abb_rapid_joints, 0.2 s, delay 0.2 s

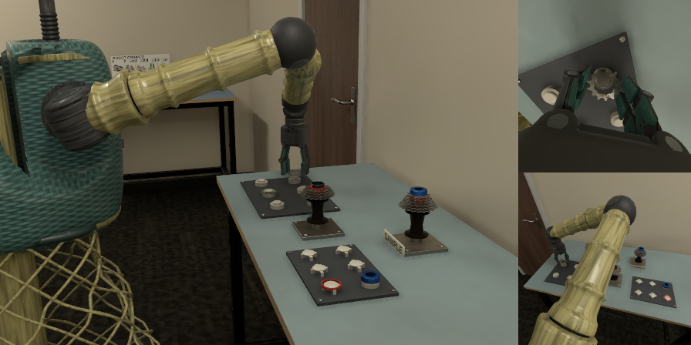R joints 111 24 57 99 -73 -64 25, 745 -24 52, 0 1 -100, 64 -77 -1, 54. Torso joints 617. Base. Camera -95 -1577 564, 40 87 -28, 91 -42 -3
MoveAbsJ [111.1,24.3,56.9,99.2,-72.6,-63.9,25.0], vmax, fine, tool0;
g_MoveTo 54.2;
Set_torso [617.4];
Set_base [0.0,0.0,0.0];

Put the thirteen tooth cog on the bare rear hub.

MoveAbsJ [117.9,30.7,56.5,104.5,-69.9,-67.6,33.8], vmax, fine, tool0;
g_MoveTo 45.0;
Set_torso [615.9];
